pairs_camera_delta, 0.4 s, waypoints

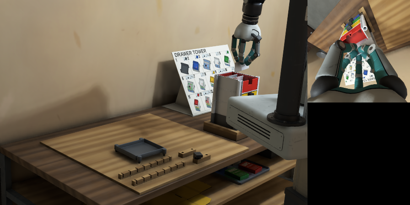R 342 -161 1842, -8 90 43, -72 -35 60, 14, tips 0 -21 146, 10 -4 145, 7 10 149, -7 10 149, -10 -4 146. Base. Camera 1447, 5 -96 -28

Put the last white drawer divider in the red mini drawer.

position x=+17 y=+16 z=+21 rotation rx=+0.5 ry=+1.7 rz=+0.0 grip=-14 thumb thumb_x=+0 thumb_y=-1 thumb_z=+0 index index_x=-2 index_y=+5 index_z=-2 middle middle_x=-3 middle_y=-5 middle_z=-3 ring ring_x=+3 ring_y=-5 ring_z=-3 little little_x=+3 little_y=+5 little_z=-3 | base forward=+0 left=+1 turn_left=+0.0
